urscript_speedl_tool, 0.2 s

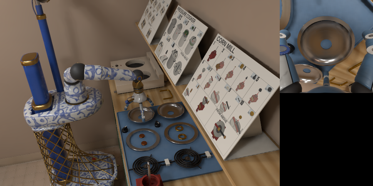R -71 985 1411, 0 100 1, -18 -1 98, 142, tips 0 -98 136, 85 49 136, -85 49 137. Base. Camera 1034, -4 52 86, 100 8 0

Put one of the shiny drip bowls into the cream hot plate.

speedl(in_tool([0.001, -0.001, 0.063, 0.00, 0.00, 0.00]), a=5)
rq_move(0)
set_thumb([0.000, 0.000, 0.000])
set_index([0.000, 0.000, 0.000])
set_middle([0.000, 0.000, 0.000])
set_base([0.000, 0.000, 0.00])
